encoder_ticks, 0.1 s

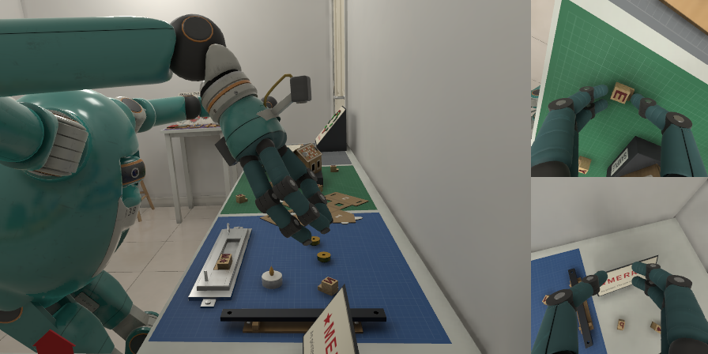R joints 94 120 -62 110 -100 69 -43, 497 -564 227, 49 -37 -79, -45 -88 13, 33, tips 0 -26 145, 12 25 147, -12 25 147. L joints 76 84 -50 75 -88 89 24, 534 495 27, -3 -2 -100, 97 26 -3, 32, tips 0 25 145, 12 -24 147, -12 -24 147. Torso joints 386. Base. Camera 424 -937 379, 6 96 -26, 99 -8 -6
3115,3414,1343,3302,906,2835,1560,33,0,-26,145,12,25,147,-12,25,147,2913,3009,1484,2899,1047,3057,2326,32,0,25,145,12,-24,147,-12,-24,147,386,0,0,2048

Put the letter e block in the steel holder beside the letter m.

3115,3414,1343,3302,906,2835,1560,34,0,-26,145,12,25,146,-12,25,146,2913,3010,1484,2901,1047,3057,2327,25,0,21,145,12,-19,147,-12,-19,147,386,0,0,2048
